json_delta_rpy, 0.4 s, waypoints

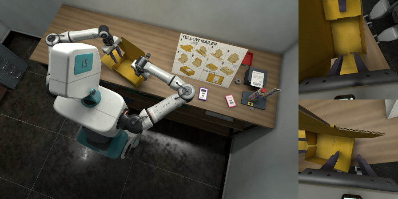R 410 -86 881, 15 17 -97, -23 -95 -20, 73. L 469 124 878, -5 -19 -98, -97 25 0, 45. Base. Camera -85 -419 2035, 29 17 -94, 41 -91 -4

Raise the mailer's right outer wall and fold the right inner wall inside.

{"right": {"position": {"x": 2.8, "y": 8.1, "z": -0.5}, "rotation": {"roll": 0.2, "pitch": -0.5, "yaw": -0.3}, "grip": 0.31}, "left": {"position": {"x": -2.4, "y": 1.3, "z": -8.6}, "rotation": {"roll": 0.6, "pitch": 1.2, "yaw": -0.2}}}
